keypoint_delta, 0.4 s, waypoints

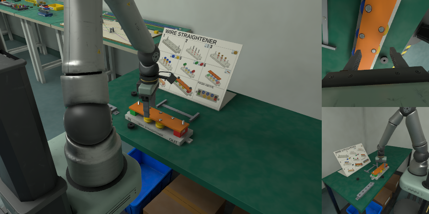R -37 540 831, 0 100 0, -25 0 -97, 69. Base. Camera 627, 1 54 84, 100 -1 0

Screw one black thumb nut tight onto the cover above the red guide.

R449506494441500495559500505
